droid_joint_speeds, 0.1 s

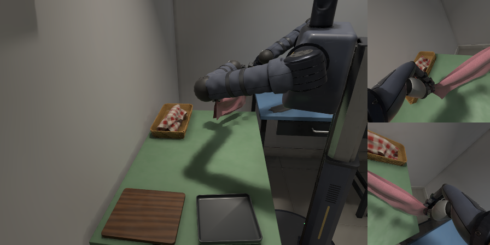R joints 14 95 -44 139 26 -62 93, 383 -375 177, 3 -1 -100, 92 -38 3, 0, tips 14 37 125, 21 50 125, 4 52 126, -13 47 122, -28 49 109. L joints 72 -1 -92 94 34 -79 77, 473 -163 179, 3 -1 -100, -93 37 -3, 0, tips 16 -36 125, 22 -49 125, 4 -49 126, -13 -47 122, -28 -49 109. Torso joints 801. Camera 55 1003 711, 42 -77 -48, -89 -45 -5

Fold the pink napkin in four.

[0.01, -0.19, 0.01, 0.12, -0.05, -0.70, 0.49, 1.00, 0.000, 0.000, 0.000, 0.000, 0.000, 0.000, 0.000, 0.000, 0.000, 0.000, 0.000, 0.000, 0.000, 0.000, 0.000, 0.06, -0.10, 0.05, -0.54, 0.34, 0.73, -0.91, 1.00, 0.000, 0.000, 0.000, 0.000, 0.000, 0.000, 0.000, 0.000, 0.000, 0.000, 0.000, 0.000, 0.000, 0.000, 0.000, 0.002]
